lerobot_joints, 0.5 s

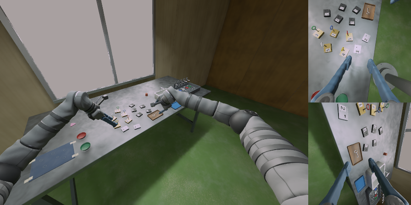R joints 80 25 -83 78 -141 69 -84, 752 -71 146, 58 22 -79, 64 47 60, 60. L joints 52 45 -38 97 -141 104 -48, 617 246 145, 30 -36 -88, -77 -63 -1, 54. Camera 109 -4 626, 83 -4 -55, -5 -100 0
{"right_j1.pos": 80.1, "right_j2.pos": 25.4, "right_j3.pos": -82.8, "right_j4.pos": 78.2, "right_j5.pos": -140.5, "right_j6.pos": 69.4, "right_j7.pos": -84.1, "right_grip.pos": 48, "left_j1.pos": 51.6, "left_j2.pos": 45.1, "left_j3.pos": -38.1, "left_j4.pos": 96.7, "left_j5.pos": -140.8, "left_j6.pos": 104.3, "left_j7.pos": -48.2, "left_grip.pos": 43}

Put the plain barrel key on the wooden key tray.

{"done": true}
